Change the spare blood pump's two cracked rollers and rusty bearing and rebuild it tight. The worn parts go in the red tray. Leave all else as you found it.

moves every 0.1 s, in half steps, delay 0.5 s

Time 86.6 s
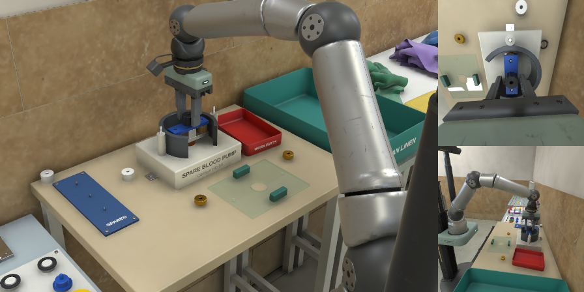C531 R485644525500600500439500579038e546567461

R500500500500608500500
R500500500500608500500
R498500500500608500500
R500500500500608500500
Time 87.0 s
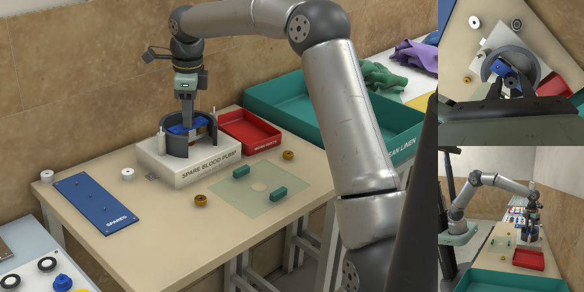C531 R485644525500600500527500596038e540565456

R502500500500608500500
R500500500500608500500
R500500500500608500500
R500500500500610500500
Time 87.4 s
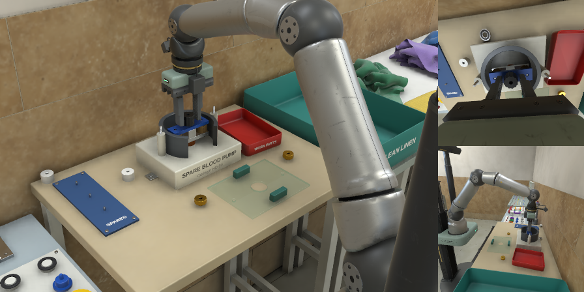C531 R485644525500600500590500544038e536564454

R500500500500608500500
R500500500500608500500
R500500498500608500500
R500500500500608500500
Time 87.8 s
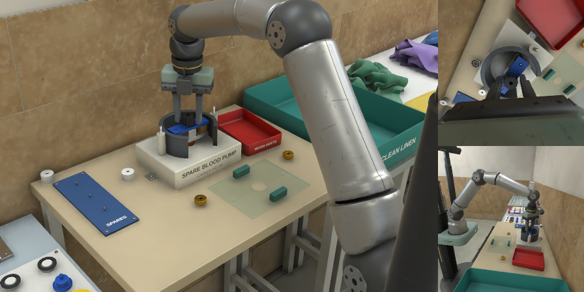C531 R485644525500600500593500464038e531563451

R500500500500608500500e485504493
R500500500500610500500
R500500500500592500500
R498500500500548498500
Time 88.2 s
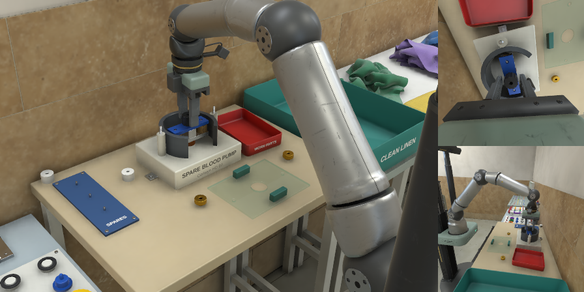C531 R485644525500600500536500407038e527563448

hold
hold
R502500500500500500462
hold
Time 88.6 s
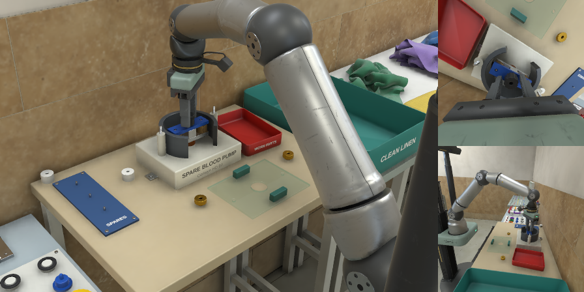C531 R485644525500600500466500406038e524564446

hold
hold
R500500500500482500500
R500500500500440500500
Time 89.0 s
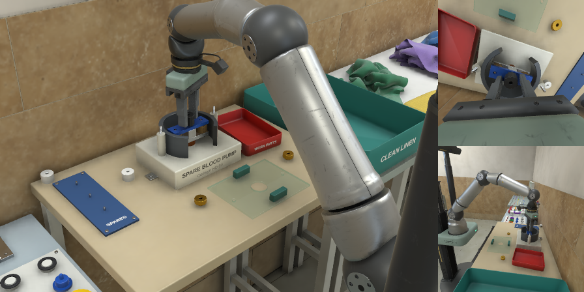C531 R485644525500600500454500411036e523564446

R500500500500406500500
R500500500500394502500
R500500500500390502500
R500500500500390500500
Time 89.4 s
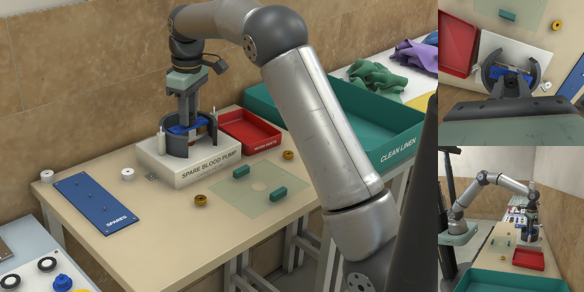C531 R485644525500600500459500409028e523564446

R500500500500392500500
R500500498500392500500
R500500498500392500500
R500500498498392500500
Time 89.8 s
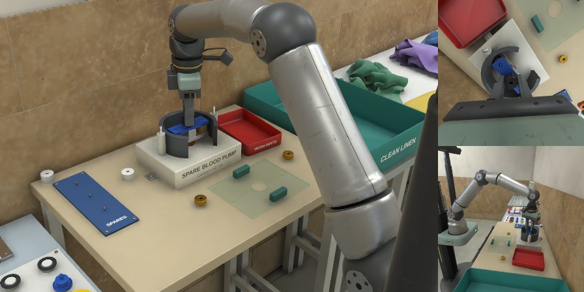C531 R485644526500600500524500403028e526564448

R500500498498392500500e525502517
R500500498500392500500
R502500498500390500500
R502500498500392500500
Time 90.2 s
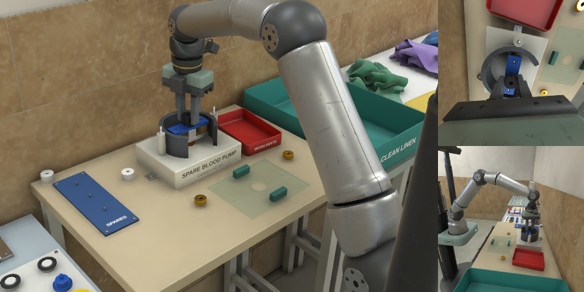C531 R485644526500600501593500462027e531564450

R502500498500392500500
R502500498500390500500
R502500498500392500500
R502500500500392500500
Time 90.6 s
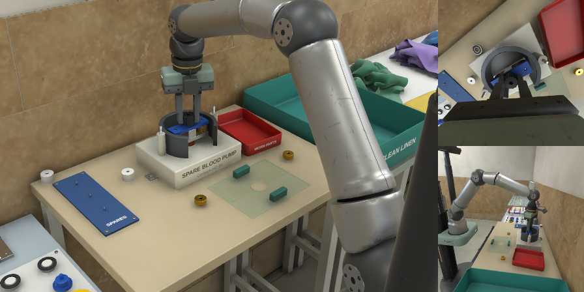C531 R485644526500600500594500534027e535564453

R502500500500392500500
R502500500500392500500
R502500500500392500500e525510519
R502500500500390500500
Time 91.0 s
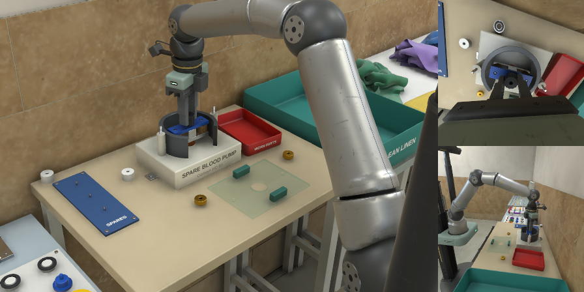C531 R485644525500600500538500592027e539564456

R500500500500390500500
R500500500500392500500
R500498500500410500500
R500494500500452500500
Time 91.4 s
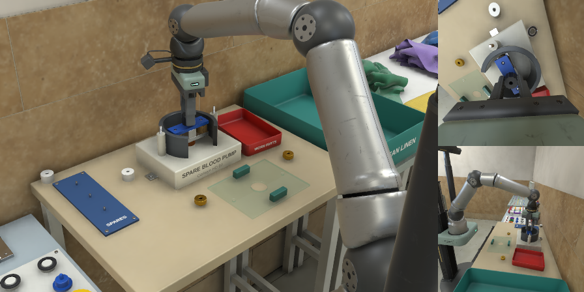C531 R485644525500600500449500586027e545567460

R500490500500486500500
hold
hold
hold
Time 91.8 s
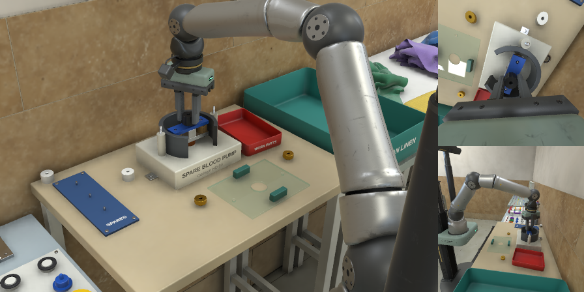C531 R485644525500600500403500525027e549569463

R500484500
R500468498
R499460494
R494462487500504500500
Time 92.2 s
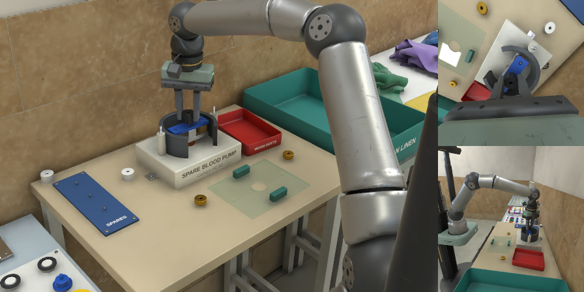C531 R485642525500600500402500519027e549569463

R488472469500506500500
R479486449500508500500
R473498430500512500500
R469506417500514500500
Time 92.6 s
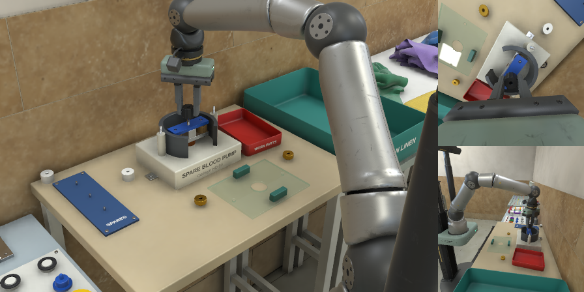C531 R485637525500600500402500519027e549567462

R468516412500514500500
R467530414498516500500
R470546423498516500500e492488480
R474560432500514500500e490496490
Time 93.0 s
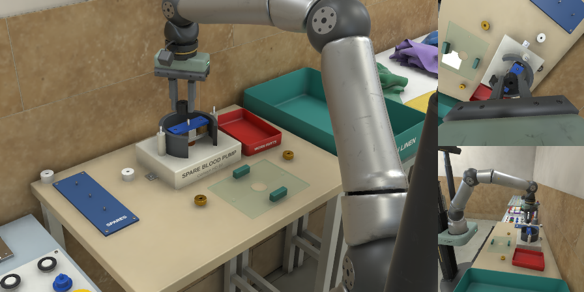C531 R481633514500600500403500525027e549562455

R479572447500514500500
R485582461500516500500
R492580476500514500500
R496570487500510500500
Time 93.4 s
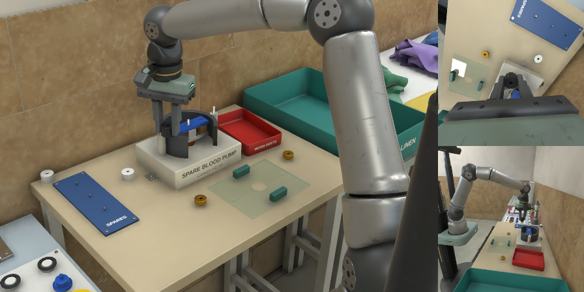C531 R474640496500600500407500537027e547557448

R497556493500506500500
R498542498
R500522500
R500506500
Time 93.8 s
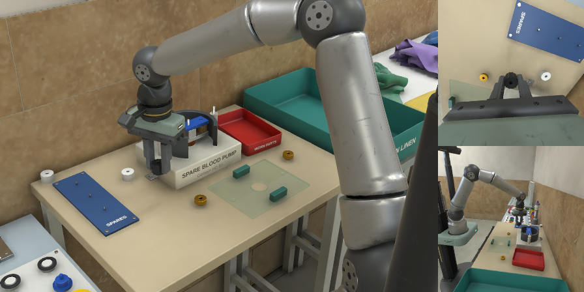C531 R471657486500600500412500547027e543558449

hold
hold
R502500500
R500504500
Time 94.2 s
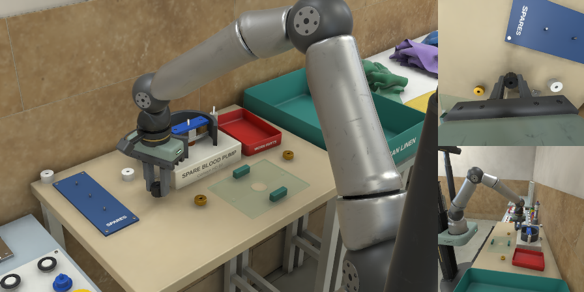C531 R470666486500600500413500549027e540561452

R500508500
R500510500
R500510500
R500512500
R500510500
R500506502
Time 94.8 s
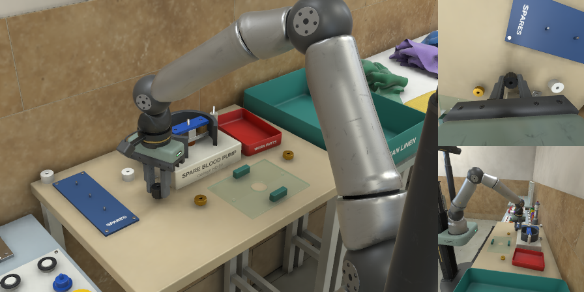C531 R470667486500600500413500549027e540561452

hold
hold
hold
R500502500500502500510
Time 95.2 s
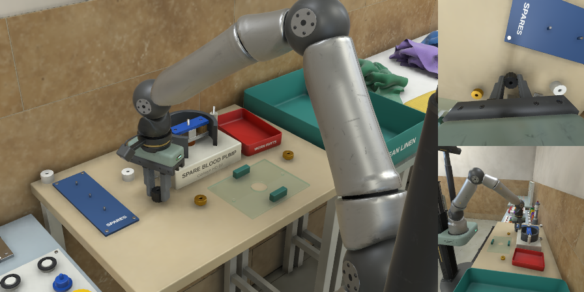C531 R470669485500600500413500549027e539562453

hold
hold
hold
R500488500
R500468500
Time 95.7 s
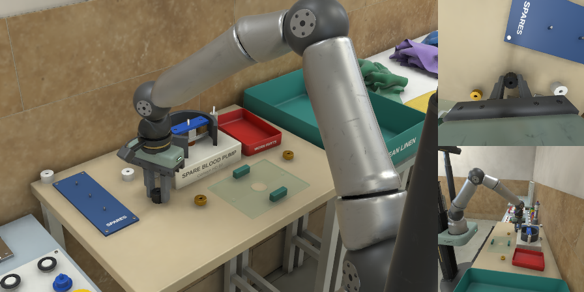C531 R470670486500600500413500550037e539562453

R502446502500502500500
R502428502500506500500
R504414511500510500508
R508410522500512500500
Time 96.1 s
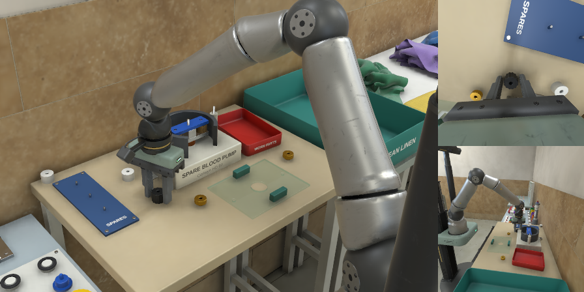C531 R470669486500600500413500550037e539562453

R515416539500514500500
R522426557500516500500
R527446572498516500500
R531464583498516500500
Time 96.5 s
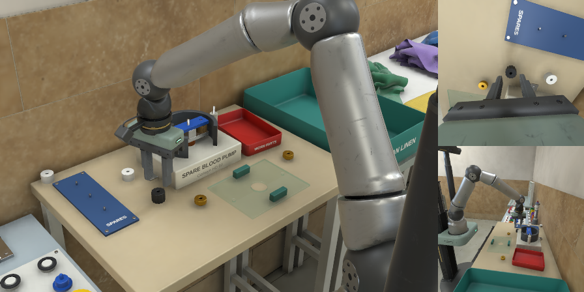C531 R471654487500600500416500554039e543557447

R534482590500516500500
R534494590502514500500
R533506584500514500500
R527518572500512498500
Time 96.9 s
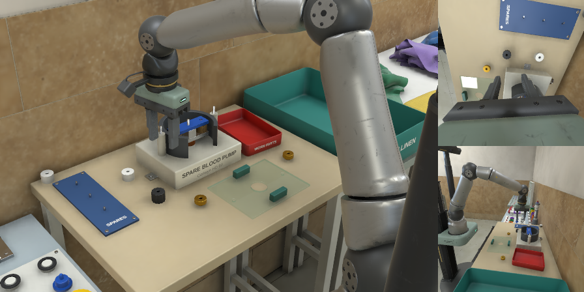C531 R475637499500600500422500563045e546556447

R519530550500510498500
R509540526502506500500
R504542511e507514516
R500542502500502500500e506512513
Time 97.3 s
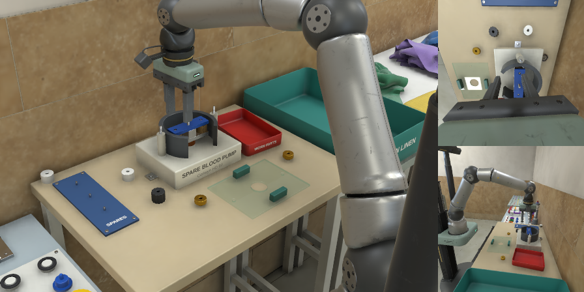C531 R482635516500600500429500570045e546560453

R500530500
R498514498
R500504500
hold
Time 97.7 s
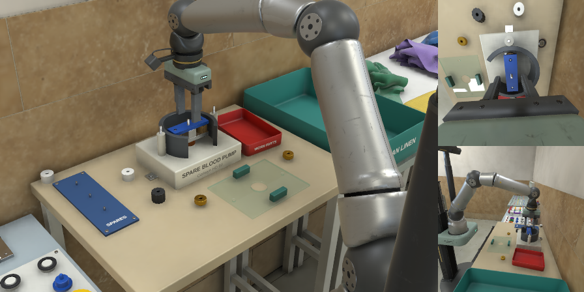C531 R485643525500600500434500575045e546567461

R500500500500500500460
R500500500500500500460
R500500500500500500461
hold
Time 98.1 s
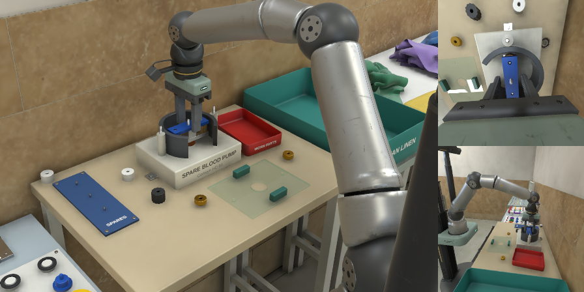C531 R485647525500600500434500575045e546568462

hold
hold
R500482500
R500462498
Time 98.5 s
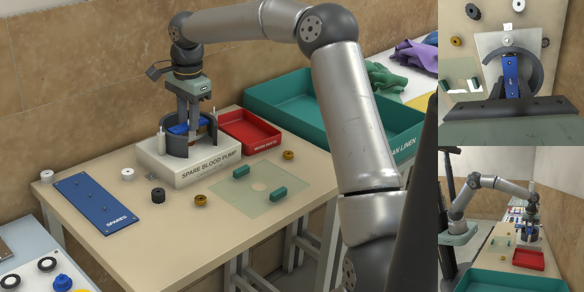C531 R485647525500600500434500575029e546568462

R500448498
R501448494
R507460475
R514476450
R520488426
R523496411
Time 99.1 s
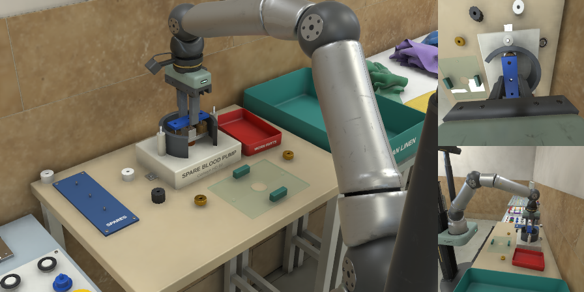C531 R485640525500600500434500575029e546566460

R525504401
R528510397
R527516399
R527524401
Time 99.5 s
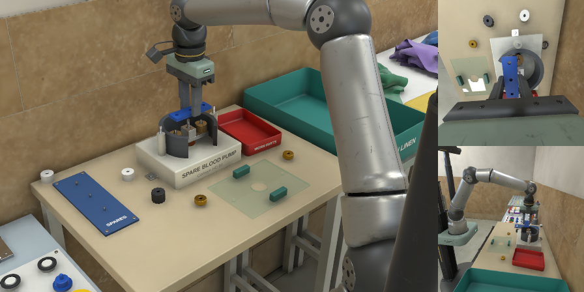C531 R488634515500600500434500575029e550558451

R524536405
R523548411
R521564423
R517576434
